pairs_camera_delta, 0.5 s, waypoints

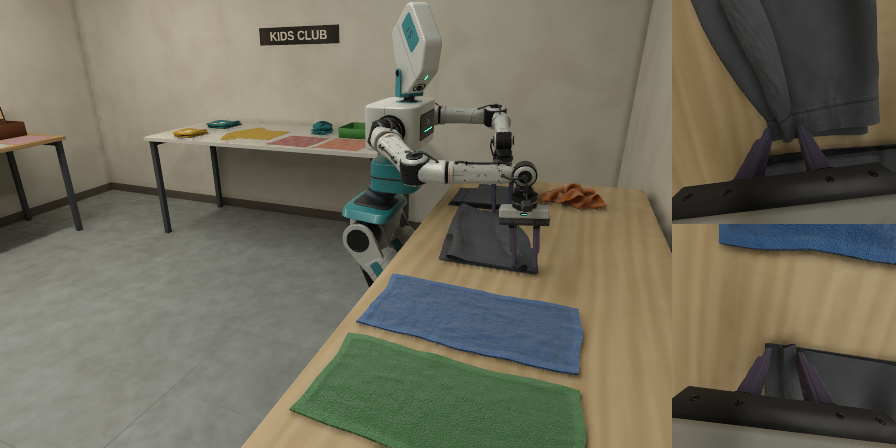R 541 108 1350, 12 94 32, -90 -3 44, 45. L 623 -56 1766, 9 94 33, -90 -6 43, 45. Base. Camera 1436, -3 -93 -36

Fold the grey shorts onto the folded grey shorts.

R: position x=+67 y=+8 z=-31 rotation rx=-2.7 ry=+1.9 rz=-4.7 | L: position x=+68 y=+7 z=-31 rotation rx=-2.0 ry=+1.8 rz=-4.8 | base forward=+0 left=+0 turn_left=+0.0
